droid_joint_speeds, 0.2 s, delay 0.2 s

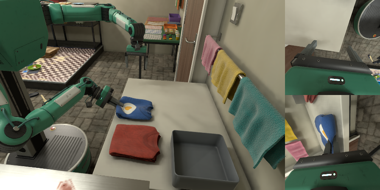R joints 42 29 -79 110 -12 -78 172, 601 -73 26, 86 0 -50, -50 0 -86, 7. L joints 89 33 -95 87 90 -84 -36, 652 167 152, 0 0 -100, -100 0 0, 105. Torso joints 625. Base. Camera 777 -779 571, -7 83 -55, 99 10 3

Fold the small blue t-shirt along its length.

[-0.22, -0.01, 0.07, 0.07, -0.29, -0.01, -0.03, 0.94, -0.01, 0.00, 0.00, 0.00, 0.00, 0.01, 0.00, 0.05, 0.005, 0.000, 0.000, 0.00]
